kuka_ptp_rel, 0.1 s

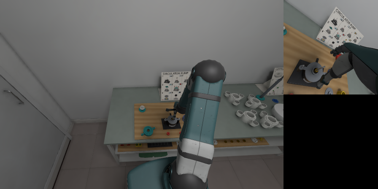R joints 26 42 124 -23 0, 506 -201 952, 0 0 -100, 90 -44 0, 96, tips 16 -11 123, 23 105 125, 6 106 125. Torso joints 787. Camera 18 158 1739, 67 -12 -73, -18 -98 0

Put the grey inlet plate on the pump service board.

PTP_REL {A1 -0.06, A2 0.55, A3 -0.24, A4 -0.30, A5 0.05}
GRIP(95.0)
SET_thumb({thumb_x -1.0, thumb_y 6.1, thumb_z 0.6})
SET_index({index_x 0.1, index_y -4.4, index_z 0.8})
SET_middle({middle_x 0.1, middle_y -6.5, middle_z 0.4})
